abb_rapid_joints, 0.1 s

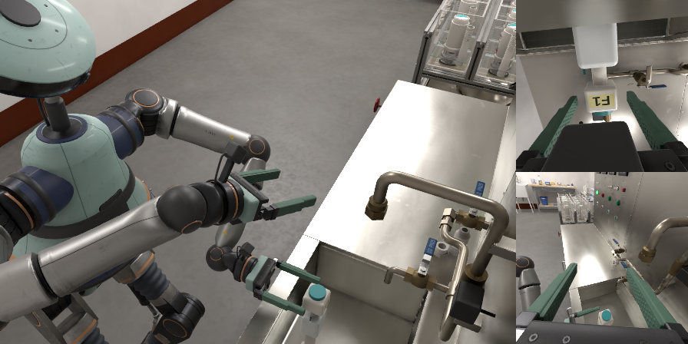R joints 117 31 -95 85 -46 34 -22, 537 49 608, 35 87 -36, 93 -38 0, 80. L joints 71 23 -115 98 -26 -86 -62, 578 91 268, 100 1 -1, -1 100 0, 80. Torso joints 302. Camera 766 -509 1150, -36 68 -65, 88 47 1
T_ROB_R: MoveAbsJ [117.5,31.2,-95.1,85.5,-46.0,34.0,-22.3], vmax, fine, tool0;
T_ROB_R: g_MoveTo 80.0;
T_ROB_L: MoveAbsJ [71.3,23.4,-115.1,98.2,-25.8,-86.0,-61.7], vmax, fine, tool0;
T_ROB_L: g_MoveTo 80.0;
Set_torso [302.1];

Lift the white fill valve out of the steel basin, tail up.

T_ROB_L: MoveAbsJ [71.4,22.0,-114.3,92.1,-25.9,-81.4,-60.3], vmax, fine, tool0;
